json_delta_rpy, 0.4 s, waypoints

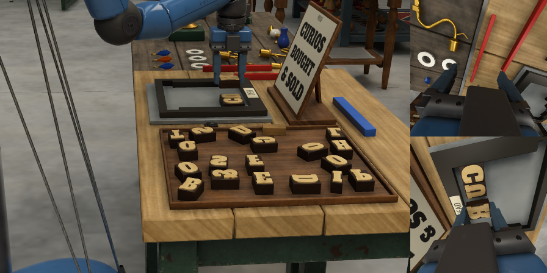R 483 -12 68, 0 0 -100, -99 11 0, 49. L 571 275 81, 0 0 -100, 0 -100 0, 94. Base. Camera 39 -1546 536, 23 90 -36, 97 -24 2

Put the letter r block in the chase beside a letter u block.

{"right": {"position": {"x": 1.0, "y": 3.9, "z": -2.0}, "rotation": {"roll": 0.3, "pitch": -0.2, "yaw": -0.3}, "grip": 0.41}, "left": {"position": {"x": -0.7, "y": -0.9, "z": 1.0}}, "base": {"forward": -0.5, "left": 0.6, "turn_left": 0.0}}
